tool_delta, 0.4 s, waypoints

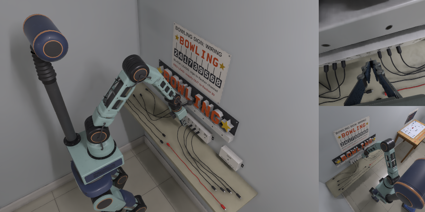R 158 1101 1018, 29 93 21, 57 0 -82, 11. Base. Camera 1205, 0 68 73, 100 -1 0

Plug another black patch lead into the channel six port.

R514501505500500499489
